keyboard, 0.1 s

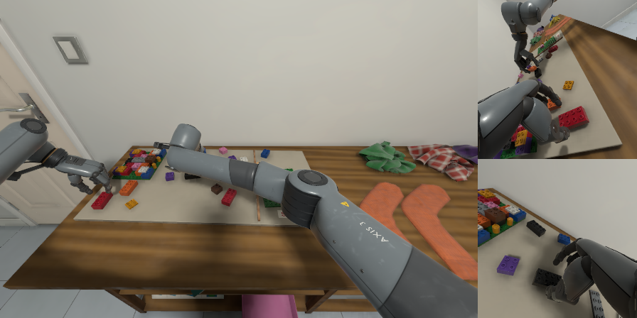R -190 441 519, -14 99 -3, 5 3 100, 27, tips 16 17 123, 26 76 125, 6 44 75, -13 40 67. L -488 441 398, 0 100 0, -97 0 -23, 27, tips 17 -16 124, 26 -76 125, 6 -44 75, -13 -40 67. Base. Head 3 38. Camera 505, 0 61 79, 100 0 0

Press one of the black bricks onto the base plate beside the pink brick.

R> f4 L> x1
